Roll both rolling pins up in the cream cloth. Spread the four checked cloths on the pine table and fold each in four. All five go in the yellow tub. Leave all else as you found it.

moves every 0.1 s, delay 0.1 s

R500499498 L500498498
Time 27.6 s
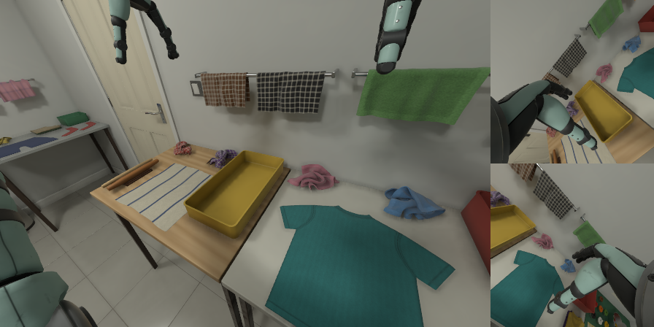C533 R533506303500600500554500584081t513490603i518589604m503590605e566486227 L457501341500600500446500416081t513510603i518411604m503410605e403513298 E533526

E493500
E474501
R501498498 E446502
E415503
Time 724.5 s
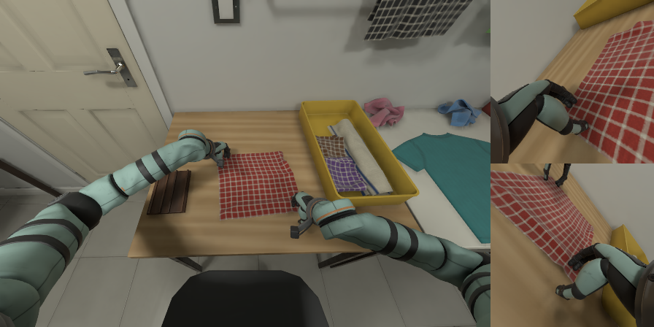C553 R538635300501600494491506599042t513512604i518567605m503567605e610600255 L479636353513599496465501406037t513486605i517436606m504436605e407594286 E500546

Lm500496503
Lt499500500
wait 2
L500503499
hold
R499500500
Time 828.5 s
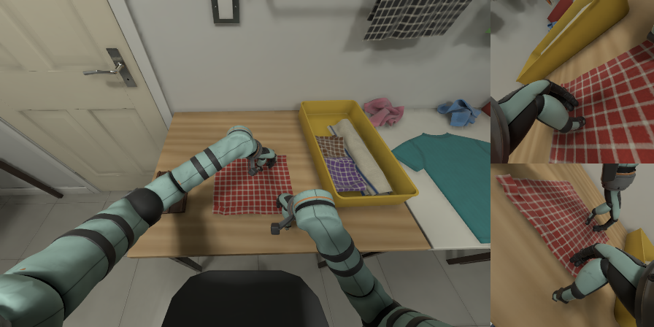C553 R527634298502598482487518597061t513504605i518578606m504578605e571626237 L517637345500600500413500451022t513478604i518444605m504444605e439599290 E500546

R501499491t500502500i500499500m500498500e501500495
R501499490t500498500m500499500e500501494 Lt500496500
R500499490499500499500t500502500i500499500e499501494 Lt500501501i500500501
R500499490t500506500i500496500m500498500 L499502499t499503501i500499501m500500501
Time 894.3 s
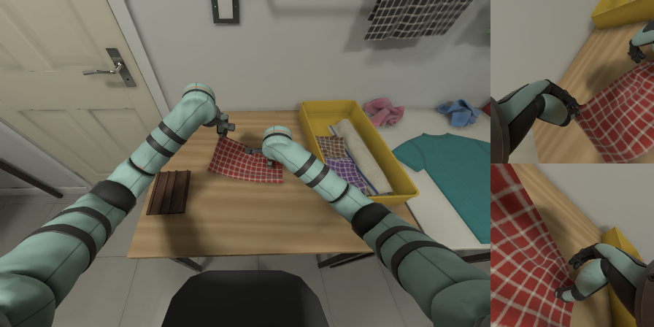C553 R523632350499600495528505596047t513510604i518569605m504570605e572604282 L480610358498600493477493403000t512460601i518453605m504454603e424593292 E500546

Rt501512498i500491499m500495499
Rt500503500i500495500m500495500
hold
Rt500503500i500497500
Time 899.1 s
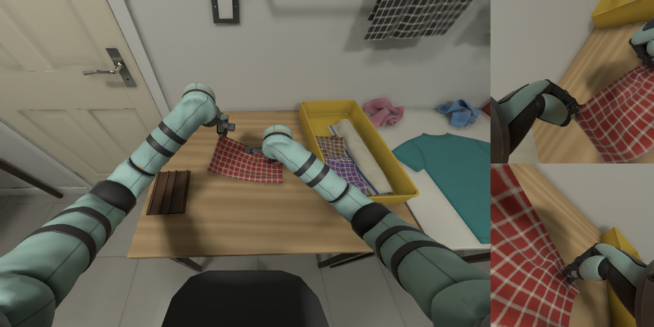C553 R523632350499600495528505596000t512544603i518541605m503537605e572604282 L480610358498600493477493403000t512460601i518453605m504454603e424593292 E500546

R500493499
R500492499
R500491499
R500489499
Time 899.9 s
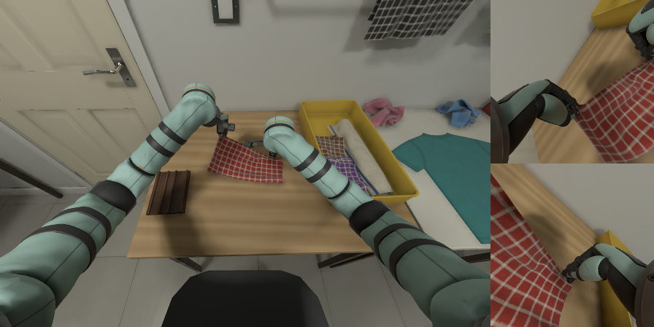C553 R523624351499600495528505596000t512543603i519542605m503538605e570603283 L480610358498600493477493403000t512460601i518453605m504454603e424593292 E500546

Rt500498499i500496499m500501500
Rt499498500i500496499m500502501
Rt499499500m499502501
Rt499498500i500497499
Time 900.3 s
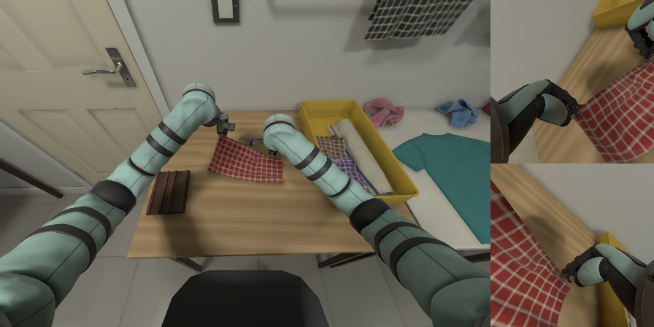C553 R522623351499600495528505596000t512541602i520543606m504539604e571602284 L480610358498600493477493403000t512460601i518453605m504454603e424593292 E500546

R499497501499499501500t499495500i501500500m499505502 L500497497
R497496503498498501500t498493501i501502501 L500496495
R495496506497498501500t498486501i500509502m499511502 L500495494
R493496508495497501500t498491501i501508502m499507502 L500494493
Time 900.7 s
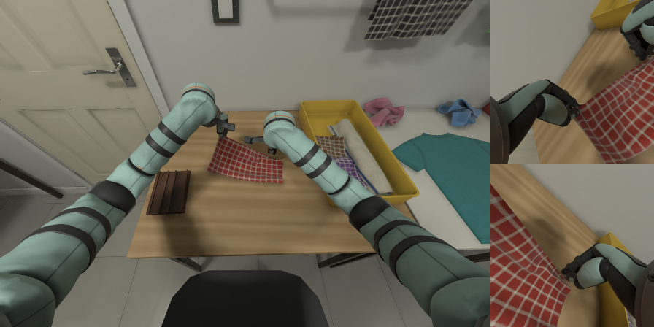C553 R522623352498600493526508596000t512538602i521543606m503541605e570601285 L480609357498600493477493403000t512460601i518453605m504454603e424593292 E500546

R492497509494495501500t499489501i499509501m500509501 L501493493
R492497510495494501500t501496501i499504500m501504500 L501493493
R493498509495494501500t501492501i499507500m501508500 L501493493501500500500
R493499506495494502500t501499501i499504500m501502500 L501494493
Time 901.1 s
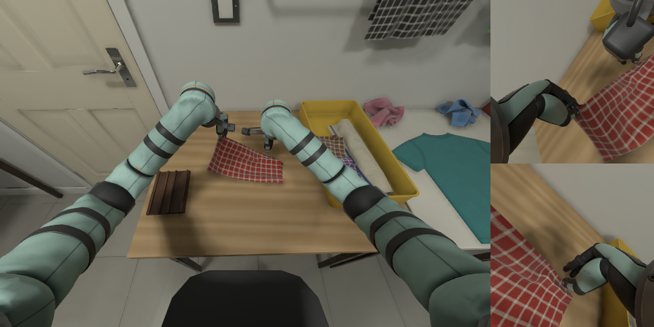C553 R518622356497599484519516597010t511527603i520550607m503551606e566597289 L480607355498600494477494403000t512460601i518453605m504454603e424593292 E500546

R495500503495495501500t501494500i499509499m500506499 L501494493501500500500
R496502500495496501500t501500500i499504499m500500499 L501494493
R497506498495496501500t501495500i499507498m500505499 L501495493501500500500
R498510497495496501500t501500501i499500498m500501500 L501495493
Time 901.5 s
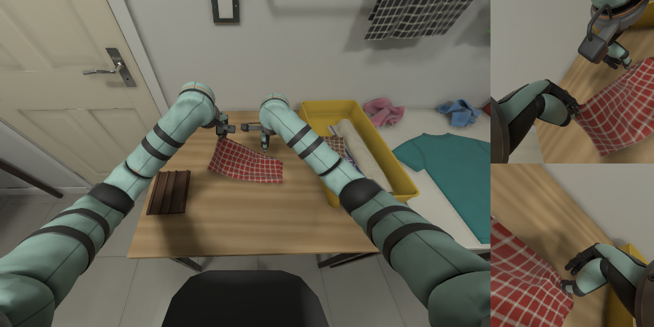C553 R516624357497597475511525596019t512523604i518555607m503555605e564594292 L480605352498600495477495403000t512460601i518453605m504454603e423594291 E500546

R499510497496497501500t501494501i500505499m500506500 L501496494501500500500
R500507496497498500500t500490500i500509499m500510500 L501496496
R500503497t500485500i500515500m500515500
L500498498
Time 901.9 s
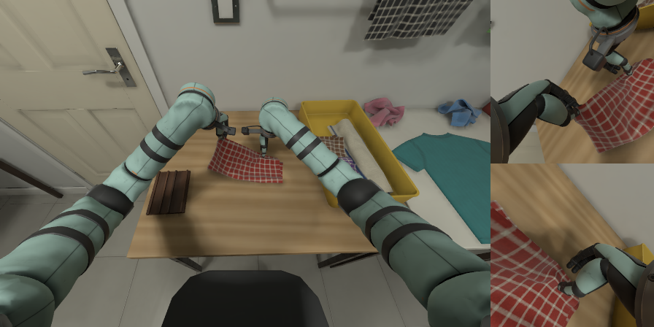C553 R515628356498595470507531595034t512516604i518562605m503563605e563594292 L481604350498600497477496403000t512460601i518453605m504454603e423594291 E500546

hold
hold
R499499498
R497499498500499500500
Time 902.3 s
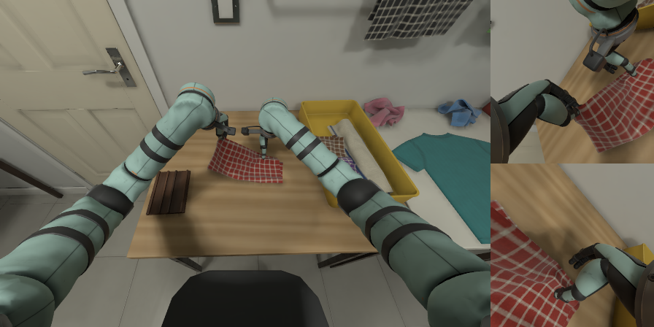C553 R515628356498595470507530595052t512507604i518572606m503572605e563594292 L481604350498600497477496403000t512460601i518453605m504454603e423594291 E500546

R495499498500498500500
R494499498500498500500
R494499498500498500500
R494498497500497500500
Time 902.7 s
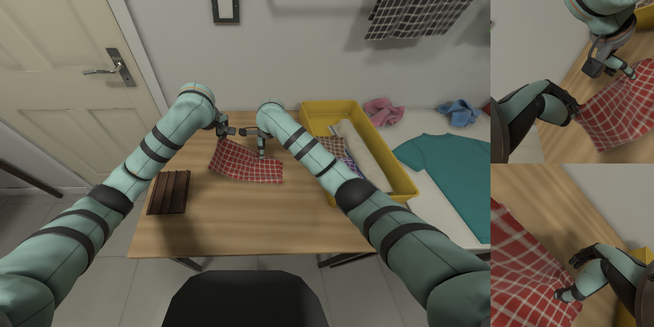C553 R513629356499595469505531595053t512506604i518572606m503572605e562594292 L481604350498600496477496403000t512460601i518453605m504454603e423594291 E500546

R495498497500497500500
R495499497500497500500
R495499496500496500500
R495499494500496500500t500501500i500501500
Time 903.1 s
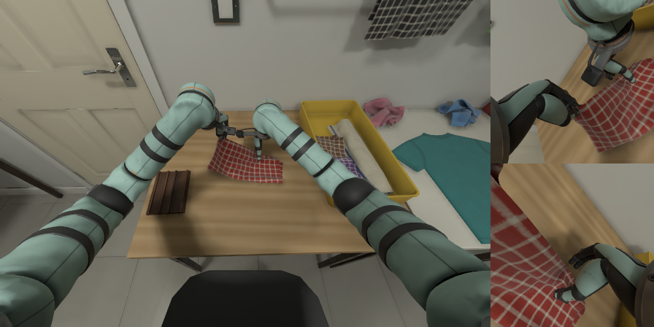C553 R511629355500595469501531595053t512506604i518572606m503572605e560594292 L481604350498600496477496403000t512460601i518453605m504454603e423594291 E500546

R496499493500496500500i500499500m500499500
R497499493500497500500
R499499493500497501500t500505500i500498500
R500499493t500501500m500499500
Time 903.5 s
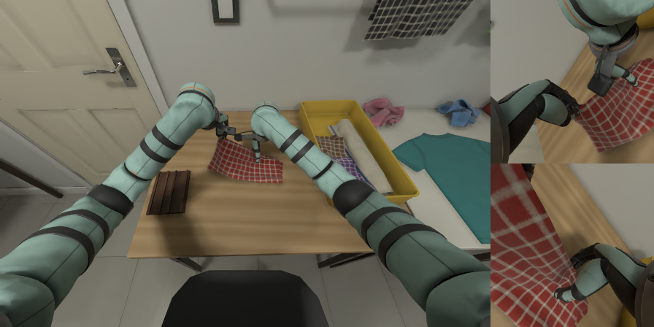C553 R509629353502595469495531595051t512507604i518571606m503571605e560595292 L481604350498600496477496403000t512460601i518453605m504454603e423594291 E500546

R500498493501498500500t500504500
R500498492t500501500i500499500m500498500
R501499492500498500500t500504500i500498500
R501499493501499500500t500502500m500498500
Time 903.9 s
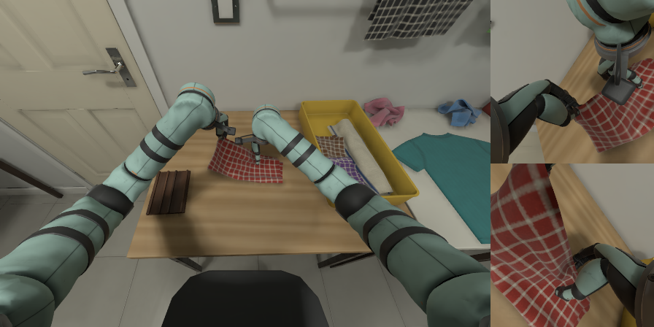C553 R509629350503595470492530595047t513510604i518570606m503570605e562597290 L481604350498600496477496403000t512460601i518453605m504454603e423594291 E500546

R501498493502500500500t500503500
R502497493502500500500t501511499i500493499m500496500
R502495495503500500500t500503500i500495500m500495500
R502493496504500501500t500502500i500495500m500495500
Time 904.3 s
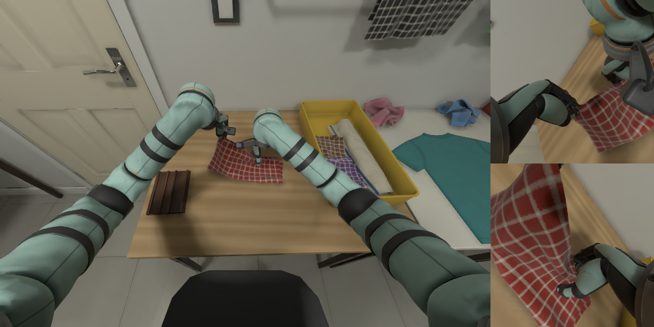C553 R509629347503596473491527596037t513517604i518565605m503567605e564599288 L481604350498600496477496403000t512460601i518453605m504454603e423594291 E500546

R502494497504499501500t500499500i500499500m501500500
R501495499t500506499i500496499m500499499
R501496500501500500500t500501500i500498500m500499500
Rt500504500i500496500m500497500
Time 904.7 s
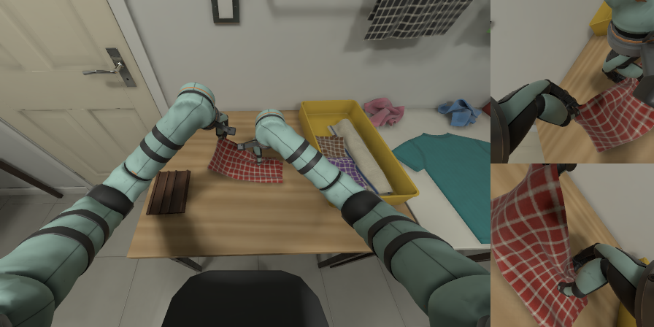C553 R510627347502597478490523597031t513519604i518561605m503565605e566599287 L480604350498600496477496403000t512460601i518453605m504454603e422594291 E500546

R500499499t500497501i500501501
Ri500502500
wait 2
Rt500499500
hold
Rt500501500
R500499498501500500500t500501500i500499500m500499500
R499501497502500500500t500503500i500498500m500498500
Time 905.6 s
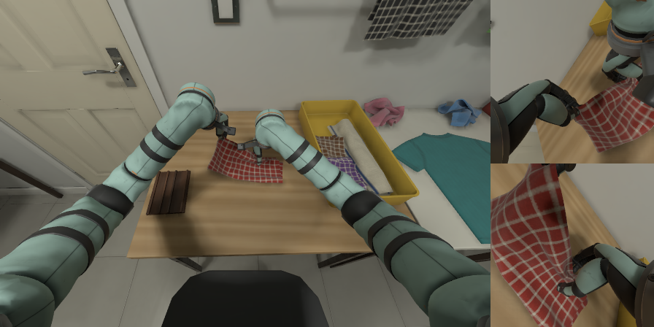C553 R510627347502597478490522597033t513517605i518562605m504562605e566599287 L481604350498600496477496403000t512460601i518453605m504454603e423594291 E500546

R499501496502500500500t500504499m500499500
R500500496502500500500t500510498i500494499m500498500
R500499498503500500500t500502500i500496500m500496500
R500498499503500500500t500506499i500496500m500498500
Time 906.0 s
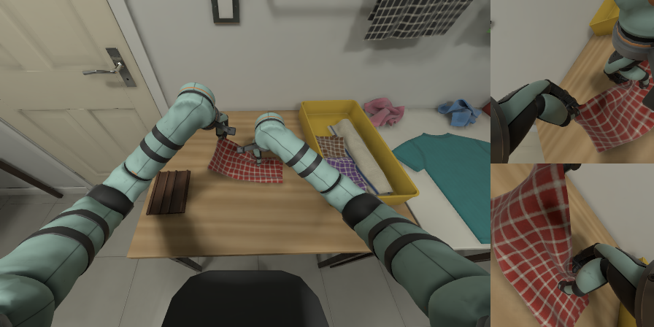C553 R509628346502598481490520598026t513521604i518560605m504561605e566601286 L481604350498600496477496403000t512460601i518453605m504454603e423594291 E500546

R500498499502500500500t500498501i500500501
R500498499502500501500t500502500i500496500m500496500
R500497500502500501500i500496500
R500497501502500500500t500503500i500494500m500496500
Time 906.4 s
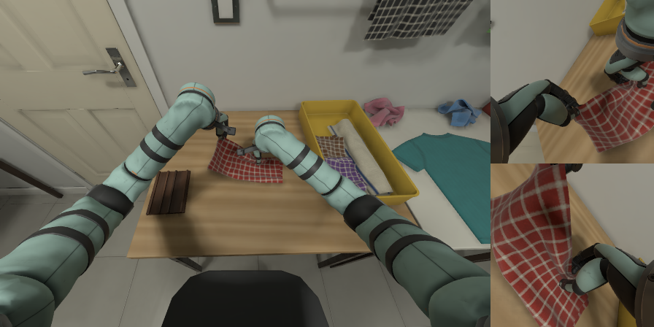C553 R509628346502599484490516598021t513524604i518557605m504558605e567601285 L481604350498600496477496403000t512460601i518453605m504454603e423594291 E500546

R500498501t500503500m500495500
R500498501t500503500i500495500
R500498502t500503500m500495500
R499498502t500503500i500494500m500495500
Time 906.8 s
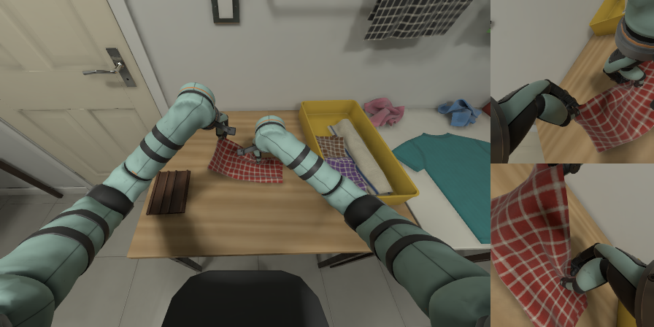C553 R509627347502599486490514599011t513527604i518551606m504552605e567601286 L481604350498600496477496403000t512460601i518453605m504454603e423594291 E500546

R499498502t499503500i500495500m500495500
R500499501t499503500i500494500m500495500
Rt500503500i500494499m500495500
Rt500504500i500494498m500495500
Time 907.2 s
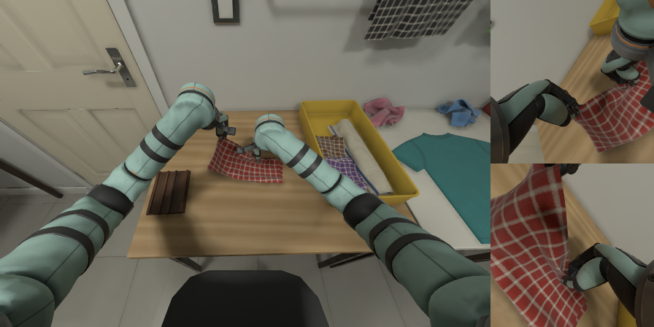C553 R509627349502599486490514599003t513530604i518545606m504546605e567600286 L481604350498600496477496403000t512460601i518453605m504454603e423594291 E500546

Rt500504500i500495498m500495500
Rt500505500m500495500
Rt500506500m500496500
Rt501507500
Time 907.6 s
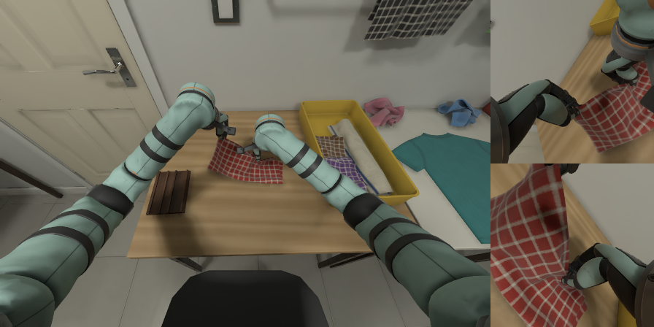C553 R509627349502599486490514599000t512531605i518542605m504541606e567600286 L481604350498600496477496403000t512460601i518453605m504454603e423594291 E500546

Rt502515494i499492497m500495497
Rt504529486i497483492m501490494
Rt506537478i496475487m502487492
hold
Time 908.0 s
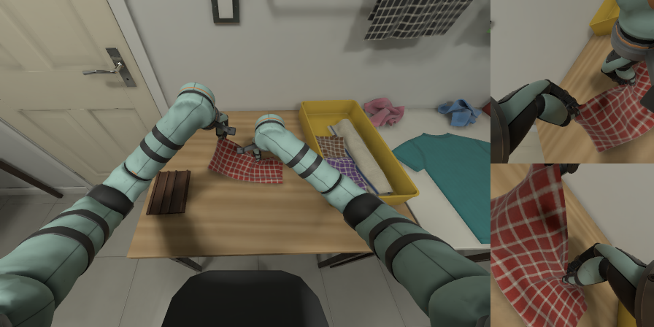C553 R509627349502599486490514599000t511534605i519543606m503538605e567600286 L481604350498600496477496403000t512460601i518453605m504454603e423594291 E500546

R500498499i495475486
R501497499m501491494
R502496499
R502495498
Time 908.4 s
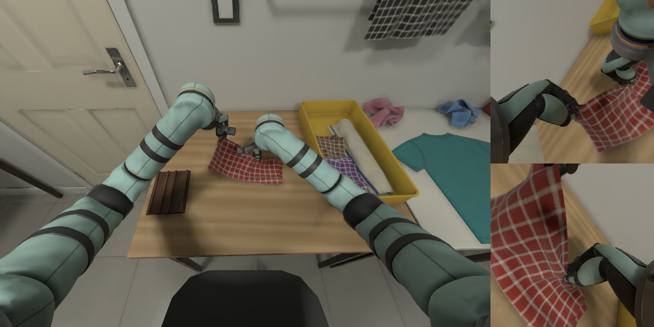C553 R509627349502599486490514599000t511535605i519543606m504535604e567600286 L481604350498600496477496403000t512460601i518453605m504454603e423594291 E500546

R502493498
R504492497
R506490497
R507489496
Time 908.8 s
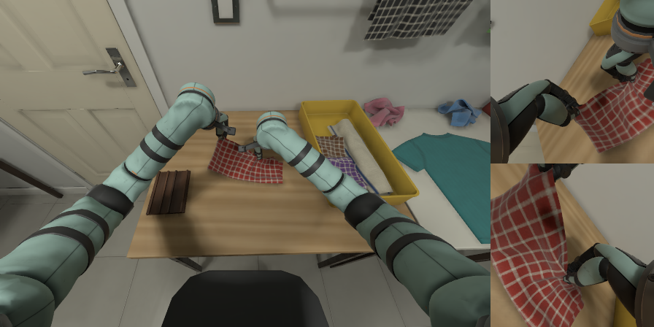C553 R510625348501599486490514599000t511536605i519543606m504535604e568600286 L481604350498600496477496403000t512460601i518453605m504454603e423594291 E500546

R508487495
R508486495
R506488496
R504493497
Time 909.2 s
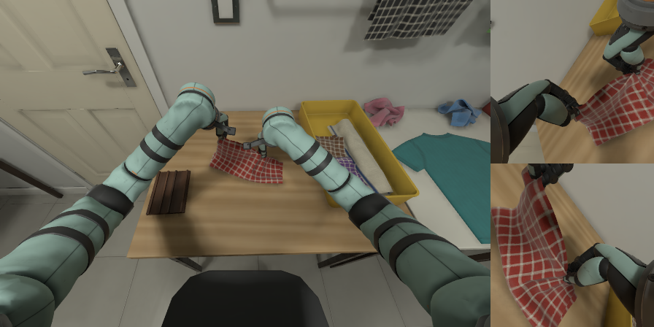C553 R514620347501599486490514599000t511536605i519543606m504535604e570600286 L480604350498600496477496403000t512460601i518453605m504454603e423594291 E500546

hold
hold
hold
hold
hold
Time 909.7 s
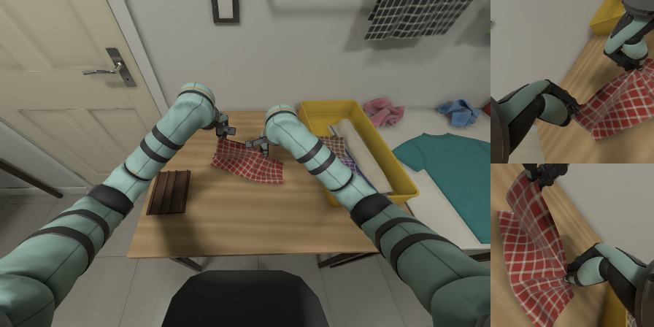C553 R515619346502599486490514599000t511536605i519543606m504535604e571600286 L481604350498600496477496403000t512460601i518453605m504454603e423594291 E500546

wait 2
R500498499
hold
R499495497501500500500e502498502 L499498496
R499491493502501500500e503498501 L497496492501499499500
R498486489503501500500 L495495487502499499500
R497484486504501501500 L494496483502499500500
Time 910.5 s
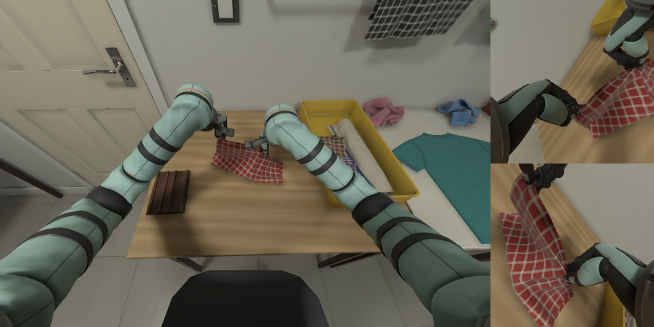C553 R514616344502599488491512599000t511536605i519543606m504535604e571599286 L480603348499600498477497403000t512460601i518453605m504454603e422595290 E500546

R497487485504501501500 L494497481502499500500
R498491484503501500500 L496497481
R498495484503501500500 L496500482501499500500
R499499484503500500500 L496503482501499500500
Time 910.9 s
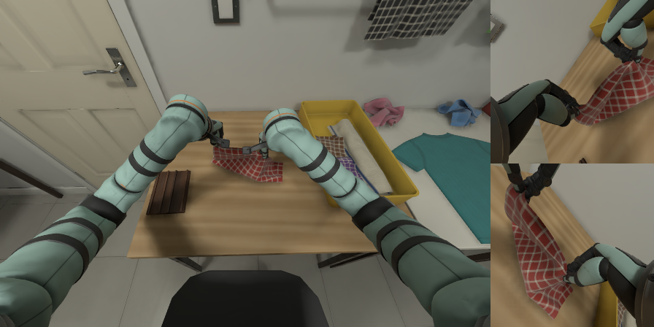C553 R513612338500600494493506600000t511536605i519543606m504535604e572601285 L477603341500600500478500402000t512461601i518453605m504454603e418598287 E500546

R499501483503500500500 L497505481501499500500
R499502482502501500500 L497506481
R499503482502501500500 L498507481501500500500
R500503483502501500500 L498508482501500500500
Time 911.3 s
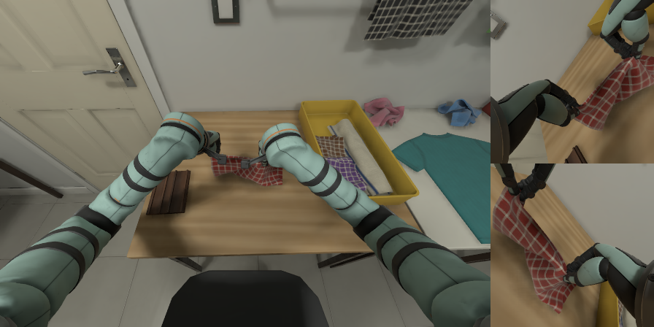C553 R512613331500600498493502600000t511536605i519543606m504535604e573605281 L476606333500600502480502402000t512461601i518453605m504454603e415602282 E500546

R500503484502500500500 L498509483501499500500
R500503484501500500500 L498509483
R500505485501501500500 L499510484
R500506485501501500500 L499511485501499500500
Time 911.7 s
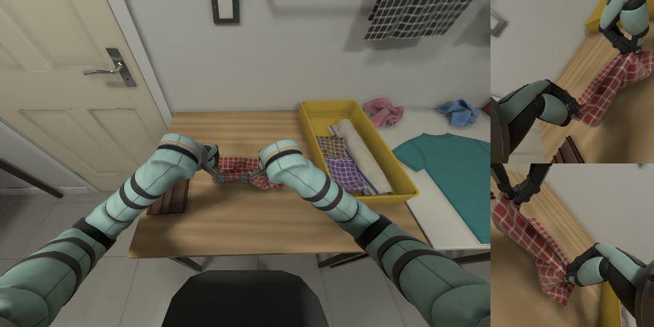C553 R512615325500600501494499600000t511536605i519543606m504535604e573608277 L475611326500600504480504402000t512461601i518453605m504454603e412606276 E500546

R500506485501501500500 L498511485
R500507486 L499511484
R500508486501500500500 L499512485
R500509486501500500500 L499512485
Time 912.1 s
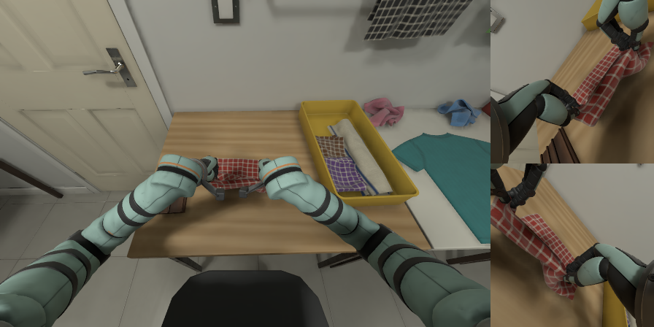C553 R512619319500600502495498600000t511536605i519543606m504535604e574612272 L474616319500600505481505402000t512460601i518453605m504454603e410610270 E500546

R500508486 L499512485500499500500m500508496
R500508485 L499512485
R501508485e507503492 L500512485
R501509485e508502493 L500512485
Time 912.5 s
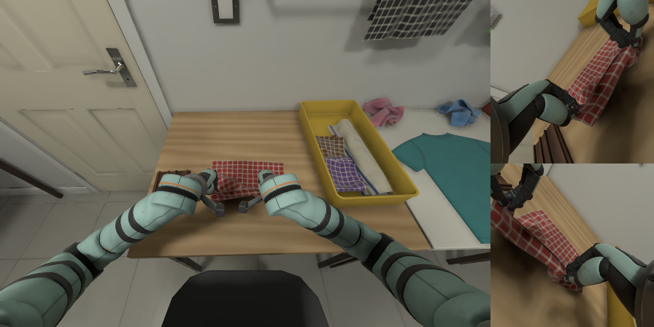C553 R512623313500600503495497600000t511536605i519543606m504535604e575614268 L474622313500600505482505402000t512461601i518453605m502454603e408613264 E500546

R500510485 L500511486
R501510486 L499511485
R501509485 L499511485
R500509484 L500511485
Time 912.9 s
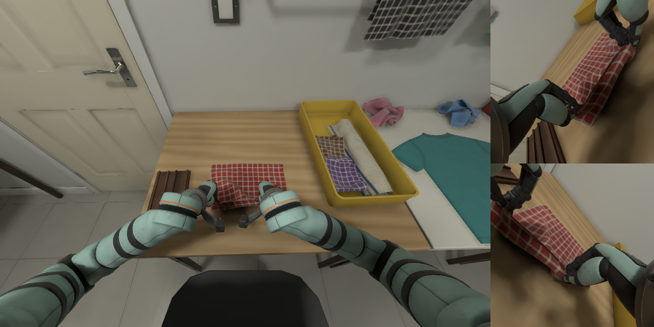C553 R512628306500600503495497600000t511536605i519543606m504535604e578616264 L474628307500600505482505402000t512460601i518453605m502454603e405614258 E500546

R500509484 L500510484
R500509483 L499509483499500500500e493500490
R501507485 L500507485
R501504489 L500504489
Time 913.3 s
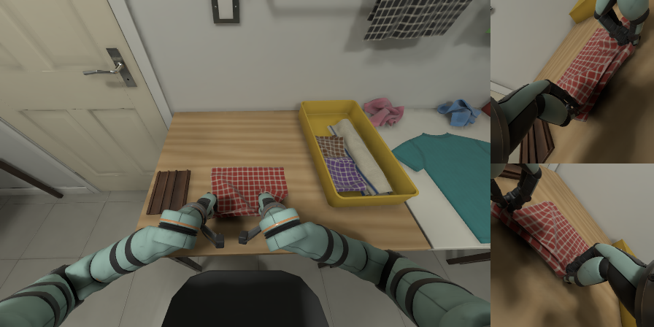C553 R512633300500600503495497600000t511536605i519543606m504535604e580618259 L473633300500600504482504402000t512460601i518453605m502454603e403615253 E500546

R500502493 L500502494499500500500
L500500497
hold
hold
hold
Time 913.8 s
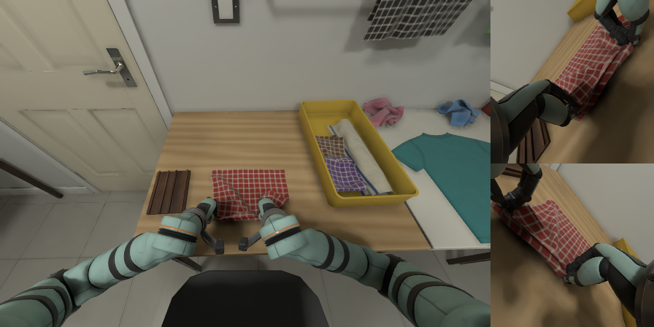C553 R512634297500600503495497600000t511536605i519543606m504535604e580619257 L474634298501600503482503402000t512460601i518453605m502454603e402616250 E500546

hold
R501499499 L500499497
L500500494499500501500
R501500498 L500500491498499501500
L499500489497498501500
